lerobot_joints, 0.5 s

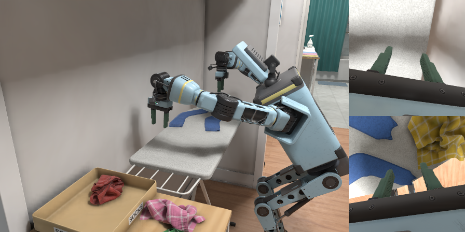R joints 150 46 -84 107 -65 108 -108, 456 -221 1028, 0 0 -100, -11 -99 0, 55. L joints 147 43 -96 55 98 -103 86, 633 423 1000, 5 -1 -100, 96 -27 5, 59. Torso joints 286. Base. Camera 168 1583 1466, 30 -90 -33, -95 -32 -1
{"right_j1.pos": 149.6, "right_j2.pos": 46.4, "right_j3.pos": -83.6, "right_j4.pos": 106.6, "right_j5.pos": -65.3, "right_j6.pos": 107.7, "right_j7.pos": -108.4, "right_grip.pos": 50, "left_j1.pos": 146.7, "left_j2.pos": 43.0, "left_j3.pos": -96.4, "left_j4.pos": 54.9, "left_j5.pos": 98.2, "left_j6.pos": -103.4, "left_j7.pos": 86.3, "left_grip.pos": 53, "t1.pos": 286.2, "forward.pos": 0.0, "left.pos": 0.0, "turn_left.pos": 0.0}

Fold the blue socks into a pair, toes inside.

{"right_j1.pos": 148.2, "right_j2.pos": 41.0, "right_j3.pos": -86.3, "right_j4.pos": 99.8, "right_j5.pos": -68.3, "right_j6.pos": 105.3, "right_j7.pos": -100.0, "right_grip.pos": 50, "left_j1.pos": 145.8, "left_j2.pos": 35.4, "left_j3.pos": -95.8, "left_j4.pos": 61.9, "left_j5.pos": 101.8, "left_j6.pos": -101.9, "left_j7.pos": 82.7, "left_grip.pos": 51, "t1.pos": 286.0, "forward.pos": 0.0, "left.pos": 0.0, "turn_left.pos": 0.0}
